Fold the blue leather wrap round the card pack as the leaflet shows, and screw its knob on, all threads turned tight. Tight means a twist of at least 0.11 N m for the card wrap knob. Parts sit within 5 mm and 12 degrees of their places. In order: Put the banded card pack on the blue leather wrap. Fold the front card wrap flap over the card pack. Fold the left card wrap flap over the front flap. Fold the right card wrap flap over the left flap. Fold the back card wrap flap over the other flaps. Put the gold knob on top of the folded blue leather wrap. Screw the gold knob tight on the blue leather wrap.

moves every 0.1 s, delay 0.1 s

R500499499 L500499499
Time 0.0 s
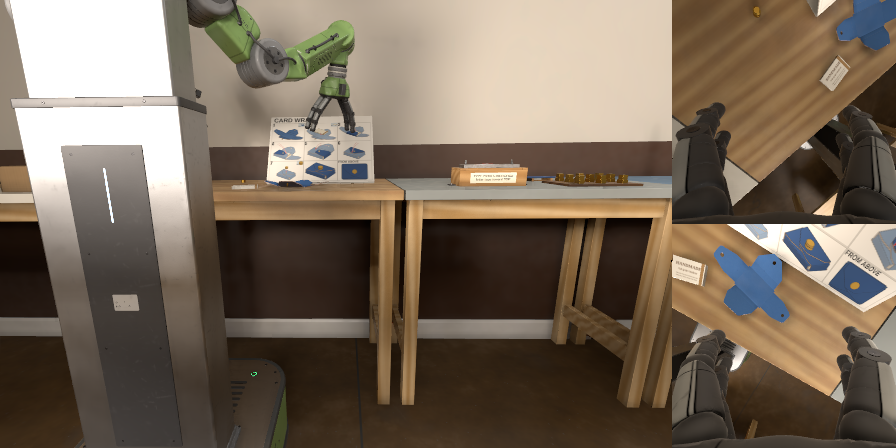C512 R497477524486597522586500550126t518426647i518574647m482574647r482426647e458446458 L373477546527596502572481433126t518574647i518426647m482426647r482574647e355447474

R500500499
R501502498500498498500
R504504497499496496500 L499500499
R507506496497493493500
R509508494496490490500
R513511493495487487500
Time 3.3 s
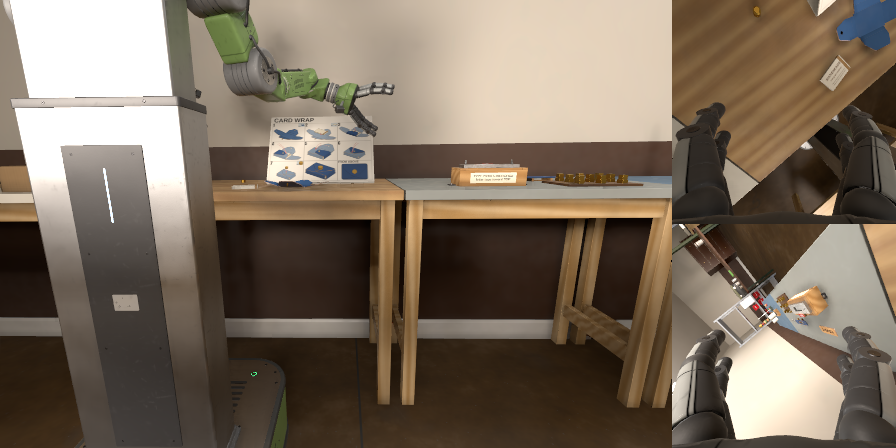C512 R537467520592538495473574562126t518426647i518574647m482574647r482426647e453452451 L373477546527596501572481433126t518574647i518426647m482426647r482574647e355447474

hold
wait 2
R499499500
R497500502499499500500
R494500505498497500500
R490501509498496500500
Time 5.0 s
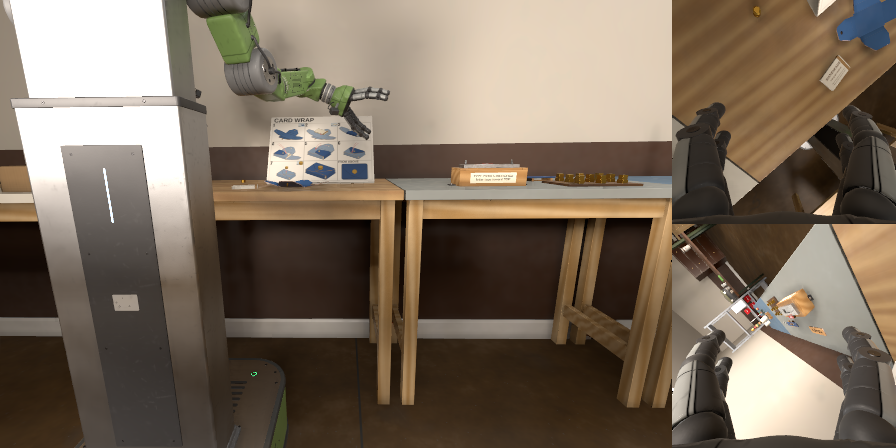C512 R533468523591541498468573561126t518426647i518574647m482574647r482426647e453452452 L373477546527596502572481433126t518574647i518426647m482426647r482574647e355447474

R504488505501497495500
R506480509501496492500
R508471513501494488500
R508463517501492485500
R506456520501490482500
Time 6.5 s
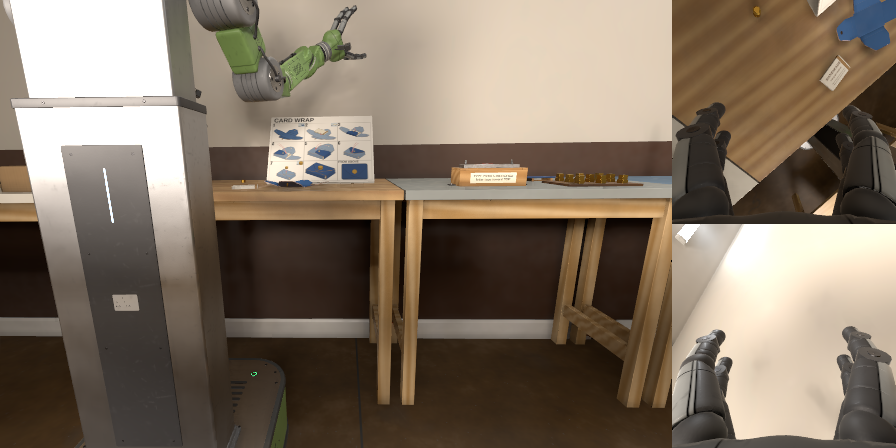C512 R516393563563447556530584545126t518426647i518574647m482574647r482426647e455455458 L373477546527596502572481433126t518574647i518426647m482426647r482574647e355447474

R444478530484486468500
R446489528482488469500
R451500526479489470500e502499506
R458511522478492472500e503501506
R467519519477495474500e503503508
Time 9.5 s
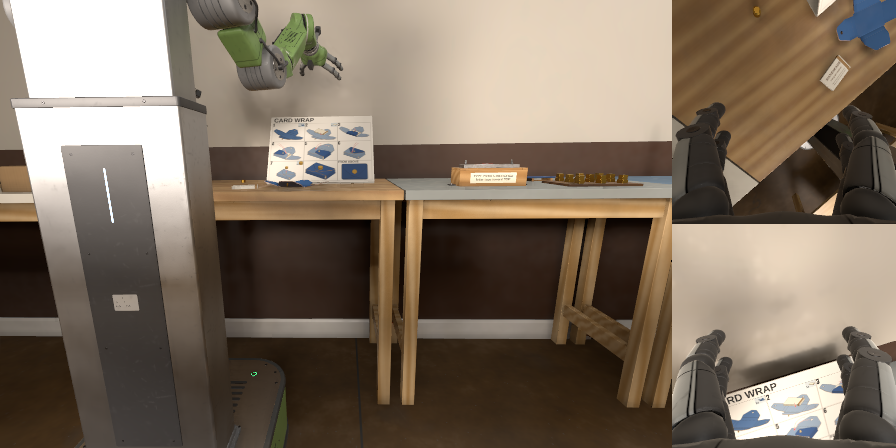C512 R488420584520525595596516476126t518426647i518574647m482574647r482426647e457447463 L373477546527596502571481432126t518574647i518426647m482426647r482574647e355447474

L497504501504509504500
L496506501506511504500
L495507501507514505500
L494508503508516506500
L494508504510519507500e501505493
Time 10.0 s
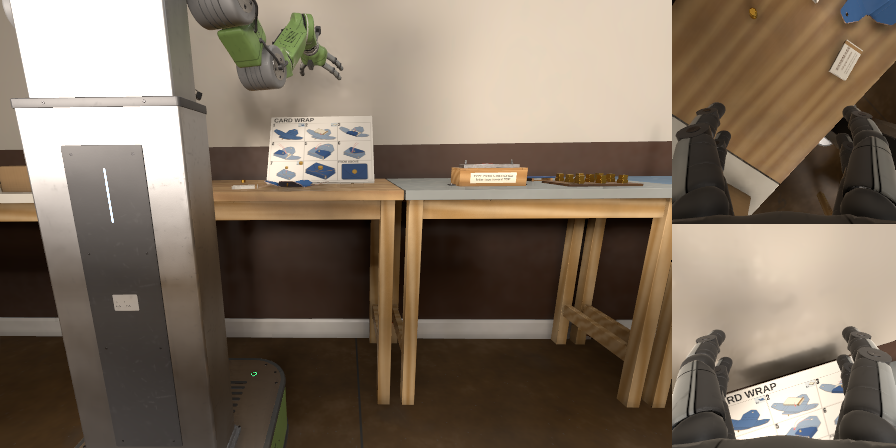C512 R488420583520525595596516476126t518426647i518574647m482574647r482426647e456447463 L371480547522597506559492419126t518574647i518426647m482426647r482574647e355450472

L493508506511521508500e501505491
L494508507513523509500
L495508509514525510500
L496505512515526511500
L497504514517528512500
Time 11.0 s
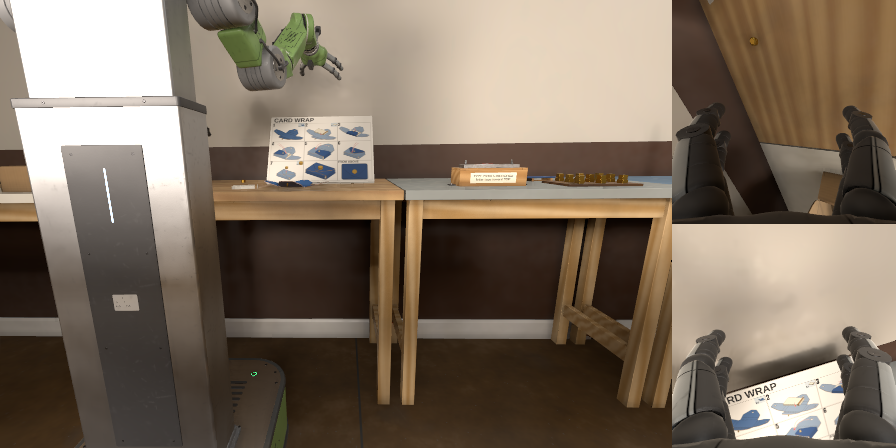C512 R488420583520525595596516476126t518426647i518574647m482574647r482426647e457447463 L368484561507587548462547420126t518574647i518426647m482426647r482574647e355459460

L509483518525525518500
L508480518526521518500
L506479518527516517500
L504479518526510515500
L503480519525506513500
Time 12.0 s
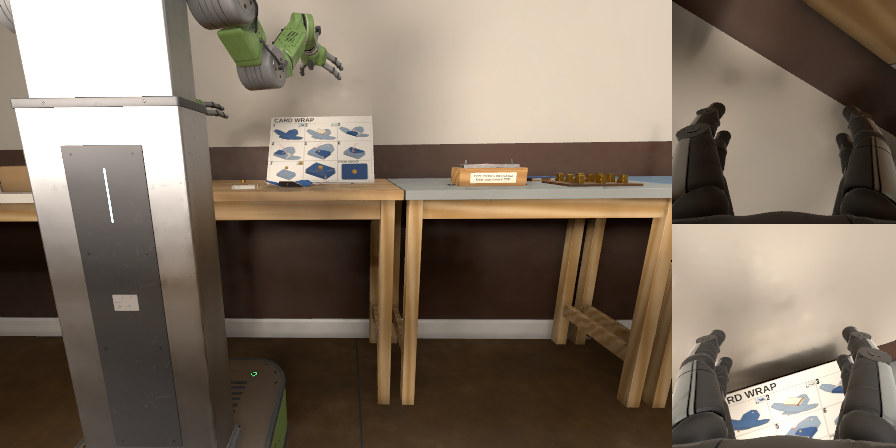C512 R488420583520525595596516476126t518426647i518574647m482574647r482426647e457447463 L375465583509522597411546497126t518574647i518426647m482426647r482574647e353466448

L524495506521509501500e501504506
L529494502520513504500
L530494497520515509500e502502508
L527492493522515517500e502502508
L525492490523514525500
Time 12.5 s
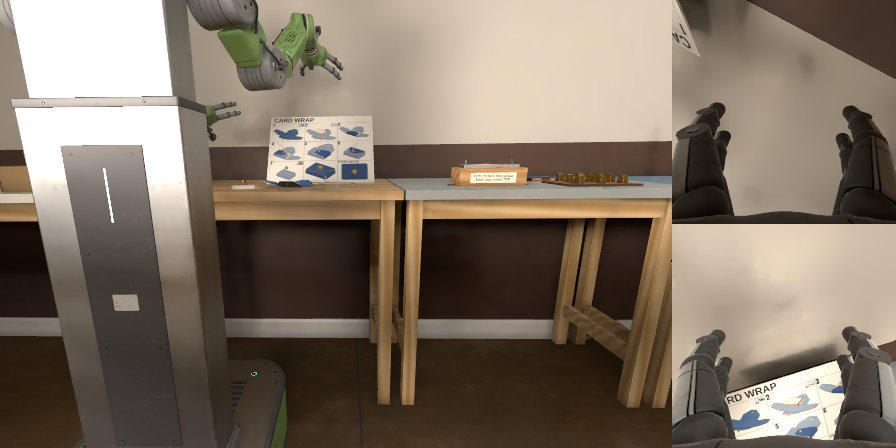C512 R488420583520525595596516476126t518426647i518574647m482574647r482426647e457447463 L389461586527486595412536530126t518574647i518426647m482426647r482574647e354467451

L521489489527512534500
L517488487530510542500
L516488486534509549500
L516490484537509553500e500495515
L515495483538510554500e499494516
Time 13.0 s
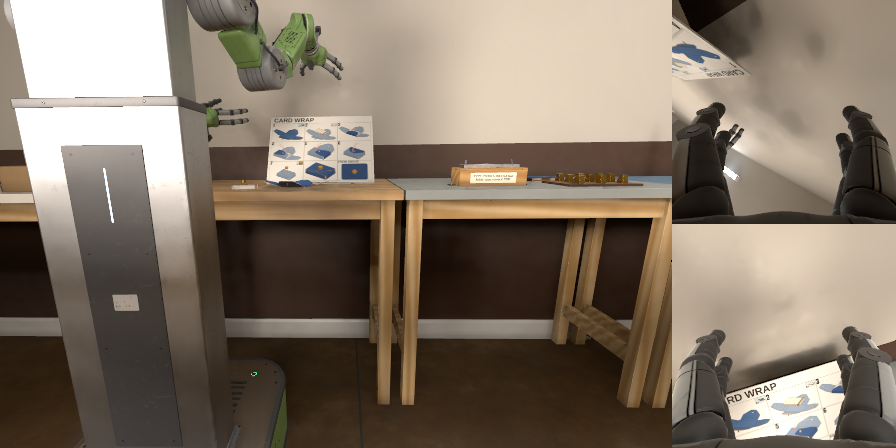C512 R488420583520525595596516476126t518426647i518574647m482574647r482426647e457448463 L401455579562472573424456548126t518574647i518426647m482426647r482574647e355467457

L514500482537511553500e499495516
L511506483534513551500
L505510485530514549500
L497514488527513548500
Re500499500 L489516491523512546500e499498514
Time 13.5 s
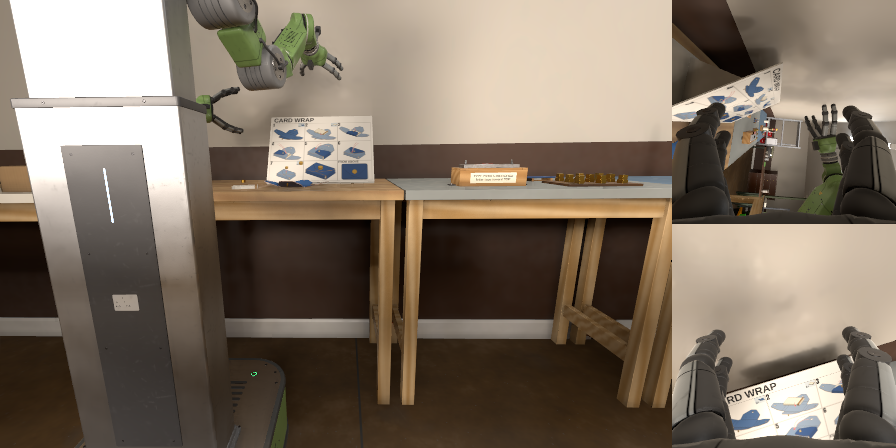C512 R488420583520525595596516476126t518426647i518574647m482574647r482426647e456447463 L409458570589506546505400503126t518574647i518426647m482426647r482574647e354465464

L482515494519511543500
L475512498516509540500
L470509500513507537500
L466506501511505534500
L465503502509503531500
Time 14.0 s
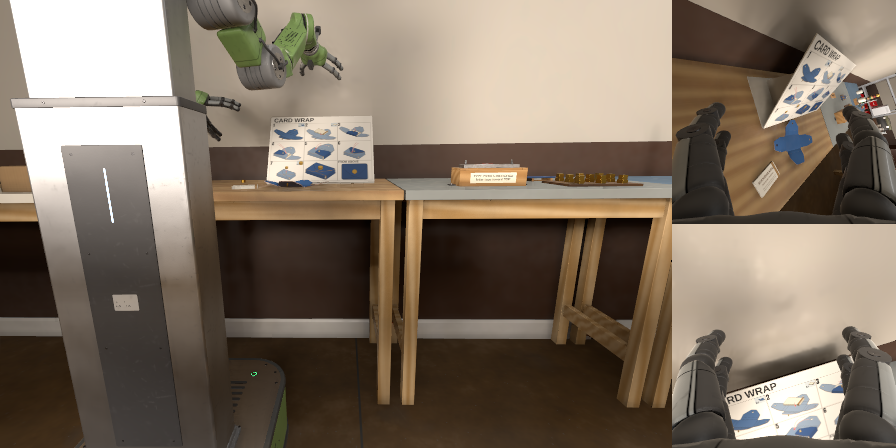C512 R488420583520525595596516476126t518426647i518574647m482574647r482426647e456447463 L397468568572555542569437464126t518574647i518426647m482426647r482574647e354462470

L464500502507502528500
L465497501505501525500
L468495500504500521500
L473495500503499518500
L477494499502499515500
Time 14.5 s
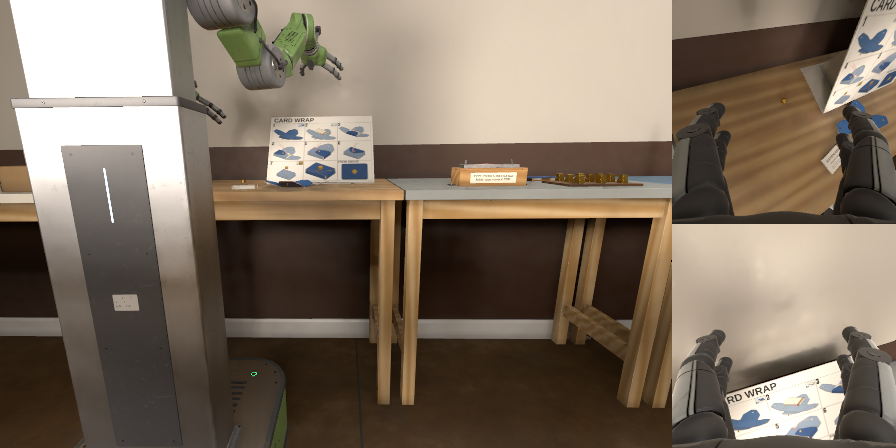C512 R488420583519525595596516476126t518426647i518574647m482574647r482426647e456447463 L378469569541577549588482455126t518574647i518426647m482426647r482574647e354460473

L482494499501499511500
L487496499501499508500
L493498499
L498499499500500502500
hold
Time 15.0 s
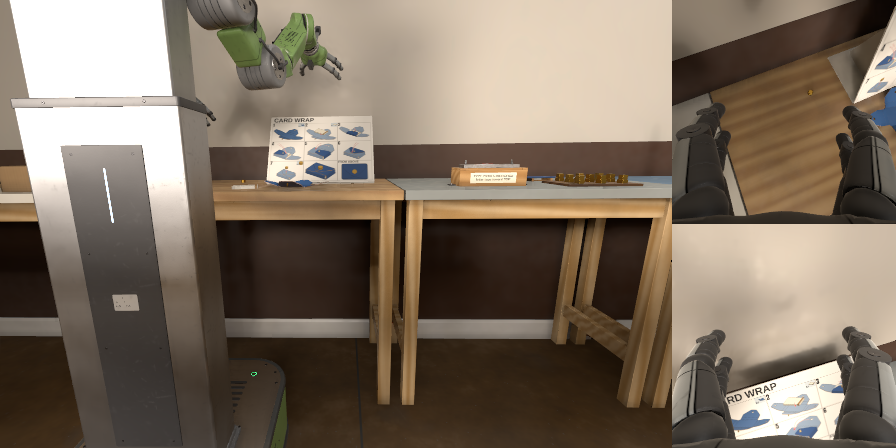C512 R488420583520525595596516476126t518426647i518574647m482574647r482426647e456447463 L368467570525582552590500456126t518574647i518426647m482426647r482574647e354459474

L500499499
hold
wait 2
L500499498
Le499514508
hold
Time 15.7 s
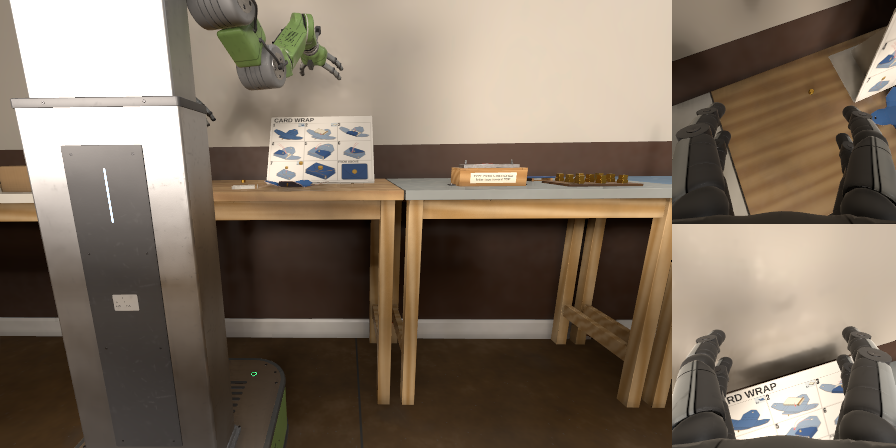C512 R488420583520525595596516476126t518426647i518574647m482574647r482426647e456447463 L368467569525582551590500456126t518574647i518426647m482426647r482574647e354459474

hold
hold
Lt500495502i500502501m500502501r500498501
Lt500470509i500512505m500512505r500488505
Lt500437508i500534510m500534510r500466510
Lt500414493i500557508m500557508r500443508
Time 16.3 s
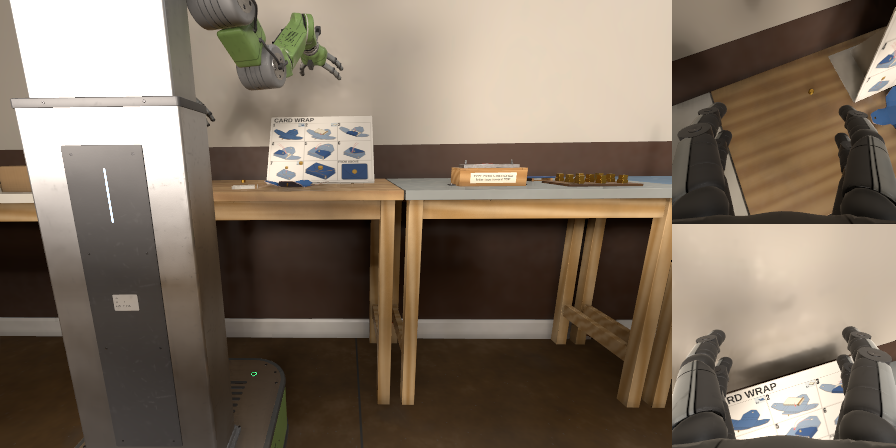C512 R488420583520525595596516476126t518426647i518574647m482574647r482426647e456447463 L368467569525582551590500456119t518564651i518429648m482429648r482571648e354459474

Lt500419476i500553503m500553503r500447503
Lt500450477i500534499m500534499r500466499
Lt500476485i500517498
Lt499483487i500511499m500502500r500498500
Lt497493494i500521493m500509493r500491493
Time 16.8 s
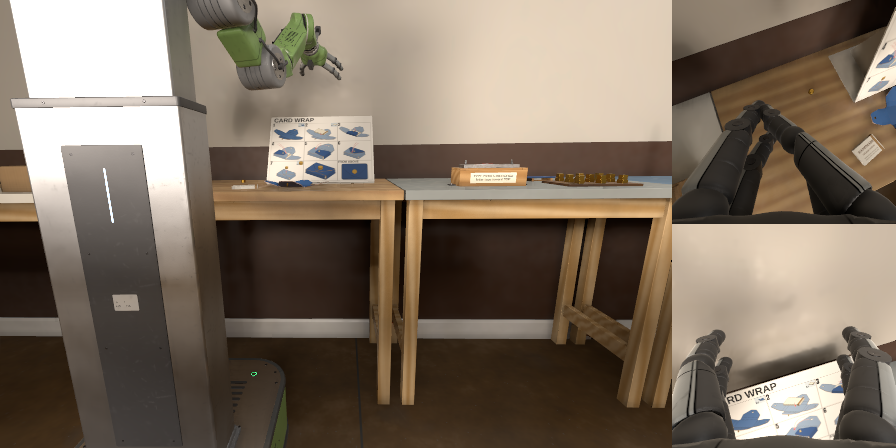C512 R488420583520525595596516476126t518426647i518574647m482574647r482426647e456447463 L368467570525582551590500456000t518478644i518470658m482489655r482511655e354459474

Lt490508500i500525477m500505478r500495478
Lt485519502i500521460m500500461r500500461
Lt485524503i500516458m500496463r500504463
Lt493514501m500495474r500505474
Lt497506499i500497487
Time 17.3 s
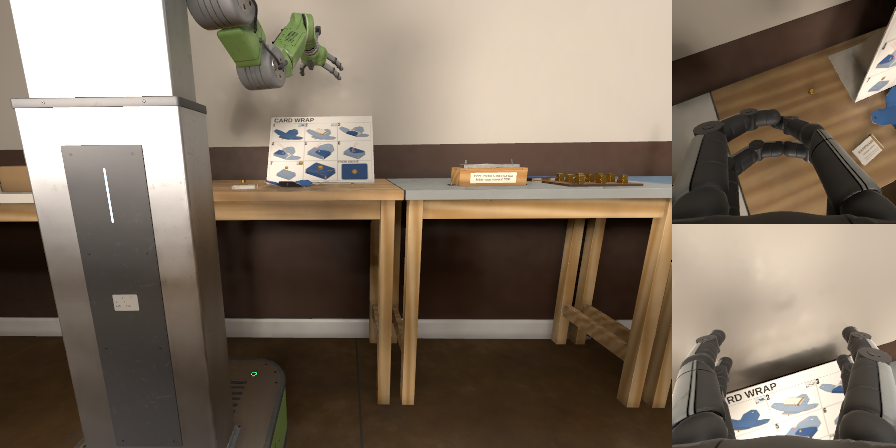C512 R488420583520525595596516476126t518426647i518574647m482574647r482426647e456447463 L368467569525582551590500456000t503496646i518491623m482493621r482507621e354459474

Lt499501499m500498495r500502495
Lt499500500i500498497m500499498r500501498
B500499497
B498498486
Lt500500501 B496495470
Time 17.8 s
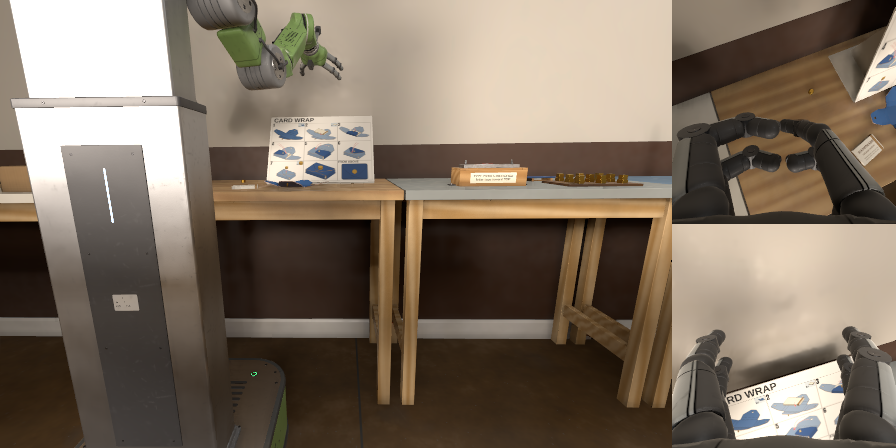C512 R489420583520525595596516476126t518426647i518574647m482574647r482426647e457447463 L369467570525582551590500456000t500501646i518488609m482489608r482511608e354459474

Li500501500 B494492454
Lt500499501 B493490442
B492489435
B492489432
B491489432
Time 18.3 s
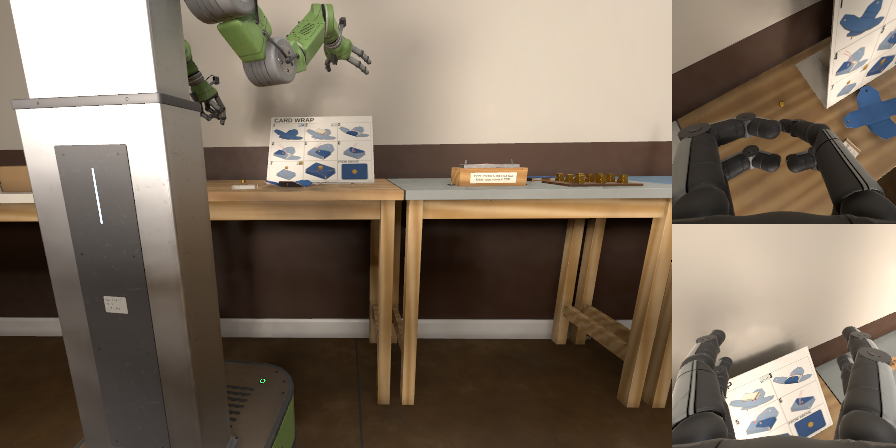C512 R517420563536525590590516460126t518426647i518574647m482574647r482426647e465447449 L397467570534582546581500441000t500500647i518489609m482489608r482511608e366459479

B492490438
B494492449
B496494462
B497497478
hold
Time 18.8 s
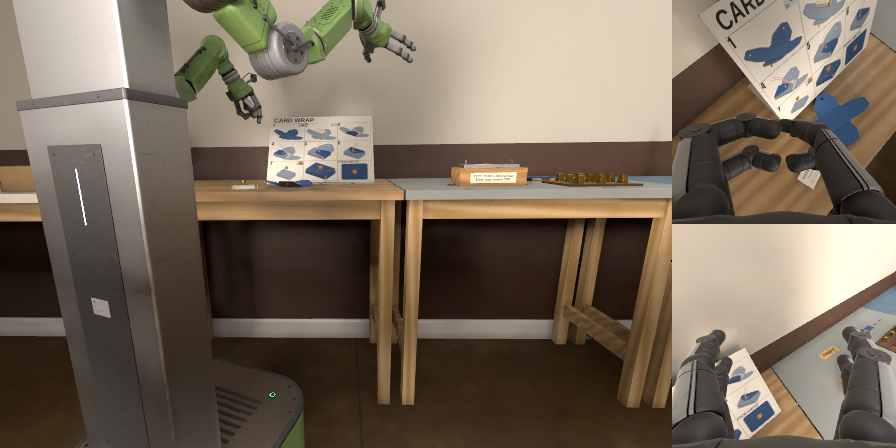C512 R547420532554525581580516442126t518426647i518574647m482574647r482426647e472447433 L431466564542582538567500426000t500500647i518489609m482489608r482511608e381459482

R497499501
hold
hold
hold
hold
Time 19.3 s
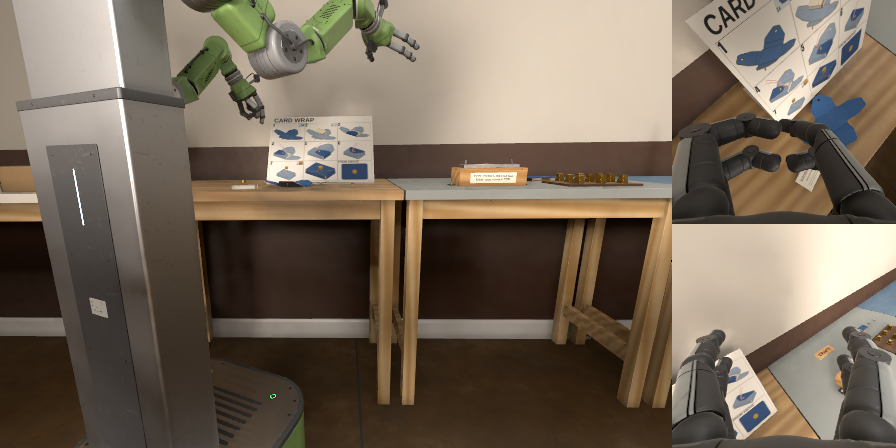C512 R547420531555525580579516441126t518426647i518574647m482574647r482426647e472447431 L432467564543582538566500425000t500500647i518489609m482489608r482511608e382459482

R490508507497498500500t500505500i500495500m500495500r500505500 L499509496502509503500
R478517519494496500500t500511500i500490500m500490500r500510500 L497521494505520506500
R467526529492494500500t500511500i500489500m500489500r500511500 L495531492508529508500
R460531535490492500500t500509500i500490500m500490500r500510500 L494537490509534508500
R457535536489492500500t500500501i500497501m500497501r500503501 L495539489510537508500
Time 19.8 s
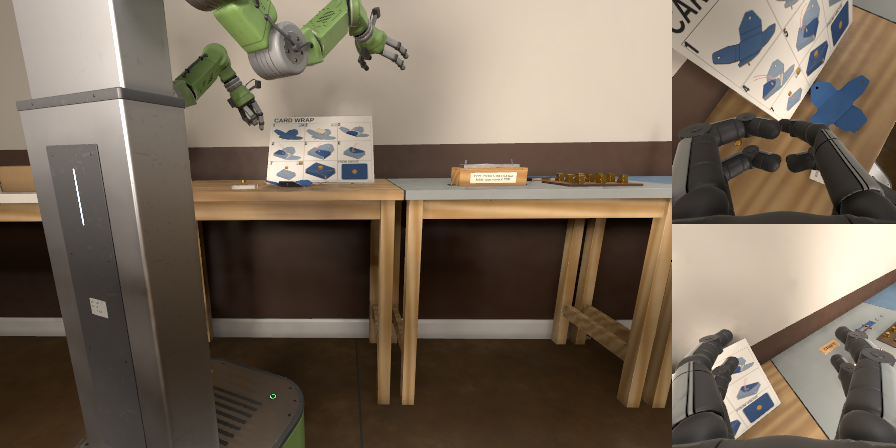C512 R540427538551531580582512444112t518436647i518564647m482564647r482436647e471447433 L431474562545583532544510411000t500500647i518489609m482489608r482511608e380462480

R456535535490491500500t500508502i500484502m500484502r500516502 L495539489511537507500
R454535529490490500500t500498499i500498499m500498499r500502499 L495538489512537506500
R452536521489490500500t500501498 L495539489513538505500
R448536509489490500500t500501499i500499499m500499499r500501499 L496539488513538503500
R446535498490489500500t500502499i500503499m500503499r500497499 L495538489513537502500
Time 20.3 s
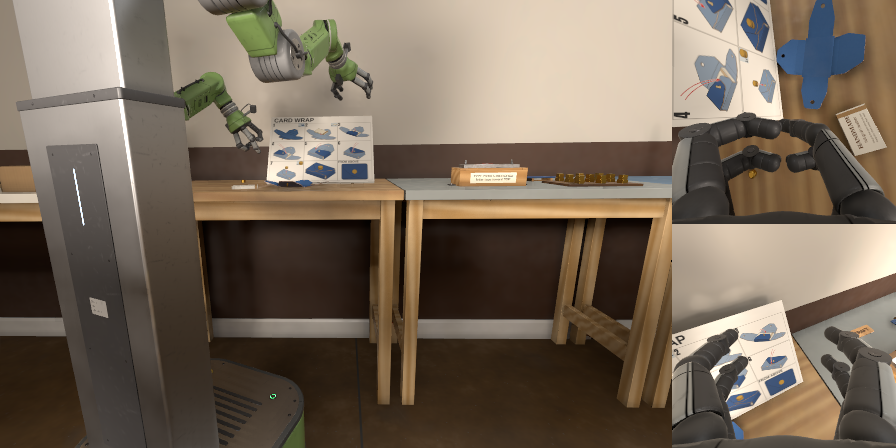C512 R516447556538547580590502456099t518440647i518555647m482555647r482445647e470448438 L429496556552584516477532408000t500500647i518489609m482489608r482511608e377467475

R445534489490489501500t500501500 L496532490511531501500
R445533483491489501500 L497525492509525500500
R446532481491489501500 L498514495506514500500
R447533481491489501500
R446533481491489501500
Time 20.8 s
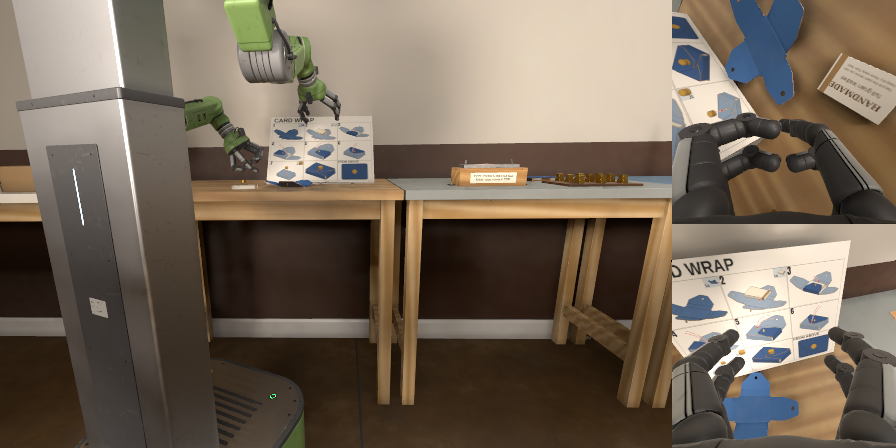C512 R486466551522561576597496475100t518442647i518558646m482558646r482442646e465450430 L427511551556583503437545437000t500500647i518489609m482489608r482511608e377470475

R446533481492489501500
R446533482492488501500
R446533482492488502500
R446533481492488502500
R446533481493488502500
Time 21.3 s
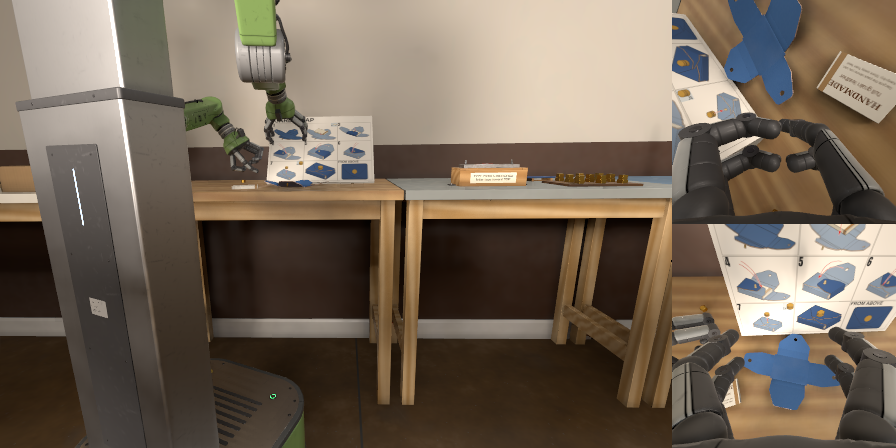C512 R456484542507573568600495495100t518442647i518558646m482558646r482442646e464451424 L427511552556583503436545438000t500500647i518489609m482489608r482511608e377470475

R445533482493488502500
R447533482493488502500
R454533485494489502500
R464533488495491502500
R478531492497495502500
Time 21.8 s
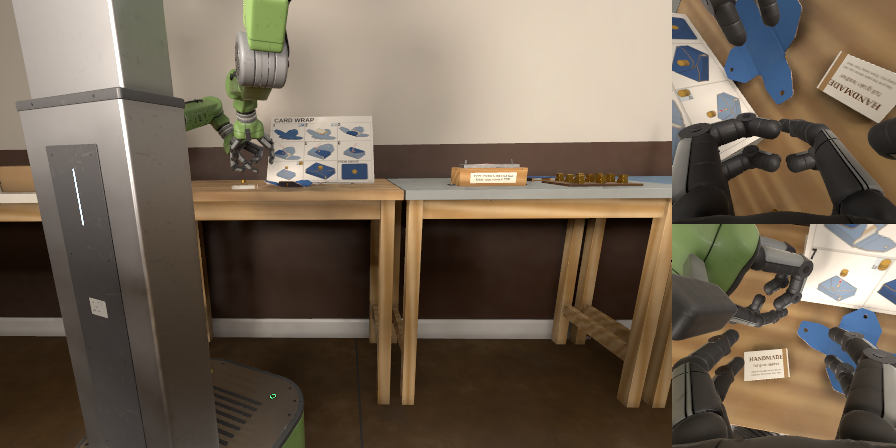C512 R428502534492581559599498517100t518442647i518558646m482558646r482442646e464453426 L427511552556583503436545438000t500500647i518489609m482489608r482511608e377470475

R491528496
R498516499
R500505499
hold
hold
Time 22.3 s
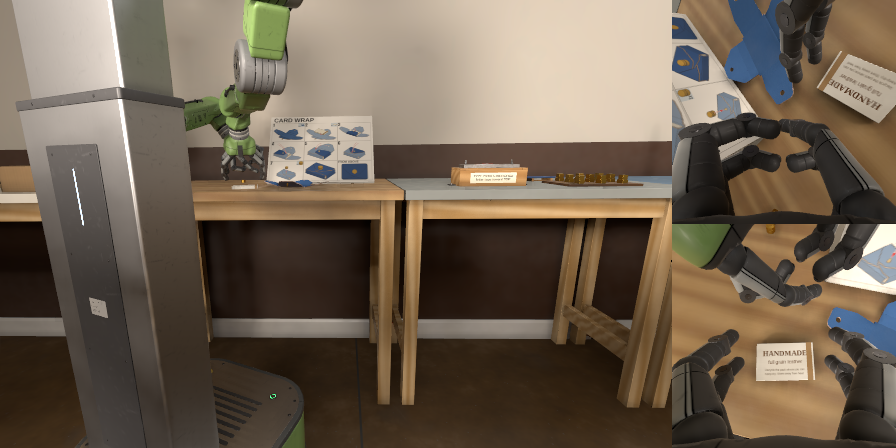C512 R422514532488582556598500521100t518442647i518558646m482558646r482442646e463456428 L427511552556583503436545438000t500500647i518489609m482489608r482511608e377470475

hold
hold
R501500499
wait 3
Re500494501 L494499506e500492506
L487499514
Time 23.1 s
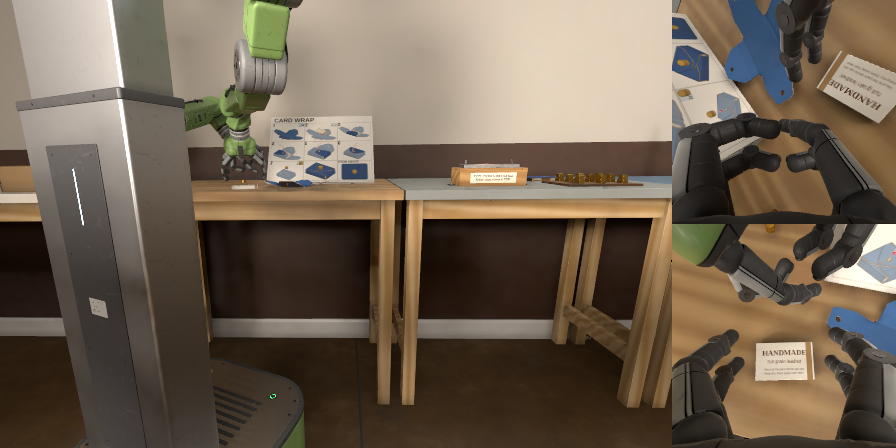C512 R422514532488582556598500521100t518442647i518558646m482558646r482442646e463456427 L427511552556583503436545438000t500500647i518489609m482489608r482511608e377470475

R500499500 L483499517
L484501515
L491499509
L497499502
hold
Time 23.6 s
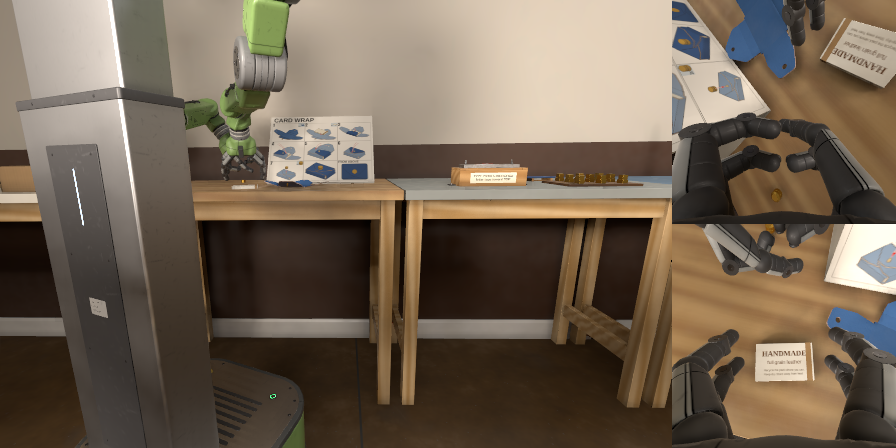C512 R422514532488582556598500521100t518442647i518558646m482558646r482442646e463454428 L420511559556583503436546438000t500500647i518489609m482489608r482511608e376467481

hold
hold
hold
R500504499
R501508499
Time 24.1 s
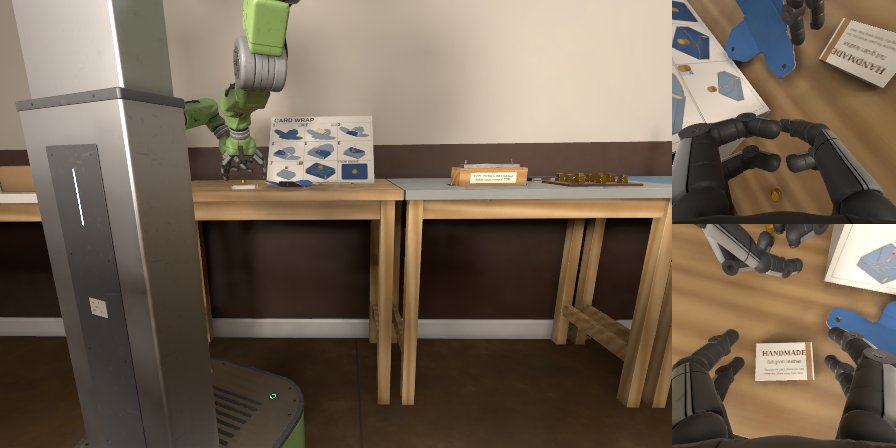C512 R422514532488582556598500521100t518442647i518558646m482558646r482442646e463454428 L420511559556583503436545438000t500500647i518489609m482489608r482511608e376467481

R501510499
R501510499
R500509499
R500508498
R500505498
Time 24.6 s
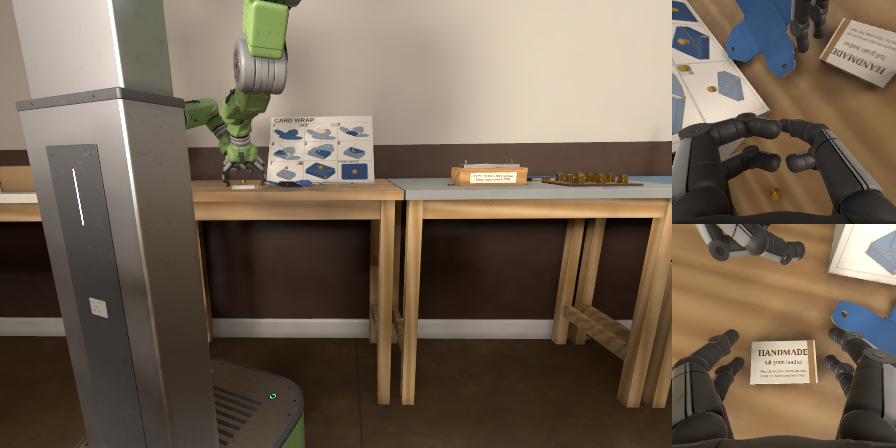C512 R422519532488582556598500521100t518442647i518558646m482558646r482442646e462455428 L420511559556583503436545438000t500500647i518489609m482489608r482511608e376467481

hold
hold
Rt500507500i500493500m500493500r500507500
Rt500513500i500488500m500488500r500512500
Ri500487500m500487500r500513500
Rt500507500i500494501m500494501r500506501
